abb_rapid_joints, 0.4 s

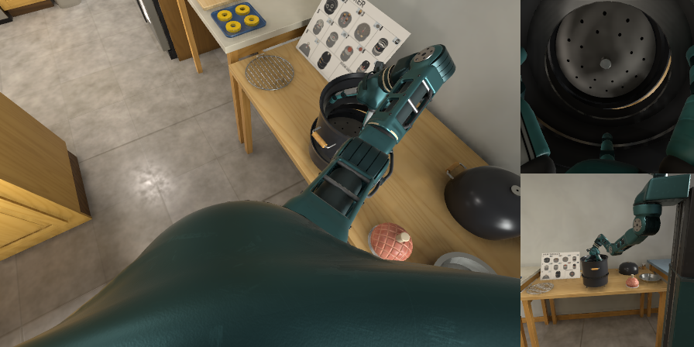R joints 50 56 56 41 -104 107, 498 -387 205, 0 0 -100, -81 -59 0, 148, tips 0 -104 141, 89 52 142, -89 51 145. Torso joints 642. Base. Camera 93 -12 776, 44 -8 -90, -17 -99 0
MoveAbsJ [50.0,55.8,55.6,41.4,-103.5,107.1], vmax, fine, tool0;
g_MoveTo 147.8;
Set_thumb [0.0,-103.8,140.9];
Set_index [89.3,51.6,142.3];
Set_middle [-88.7,51.2,144.6];
Set_torso [641.8];
Set_base [0.0,0.0,0.0];

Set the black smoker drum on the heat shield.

MoveAbsJ [51.1,55.7,54.5,44.3,-103.2,106.6], vmax, fine, tool0;
Set_thumb [0.0,-116.6,131.2];
Set_index [103.3,59.6,129.1];
Set_middle [-97.7,56.4,135.9];
Set_base [-0.1,0.0,0.0];
